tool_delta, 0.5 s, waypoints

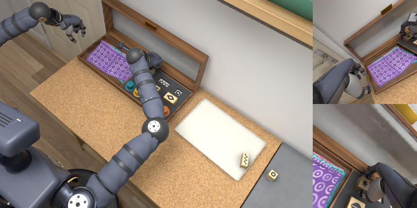R -9 1024 788, 0 100 0, 64 0 77, 31, tips 14 24 124, 24 70 125, 6 71 125, -10 43 56, -22 42 51. L -327 913 874, 7 100 -5, -64 0 -77, 19, tips 15 -23 124, 15 -70 126, 6 -43 74, -10 -41 66, -21 -39 60. Base. Camera 1081, 2 86 51, 100 -2 0

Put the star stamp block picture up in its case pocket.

R499500504500500500486t502516496i499492498m500493498r500499500l501499501 L500500500500500500499t500499500i500500500m500500500r500500500l500500500 B500500500
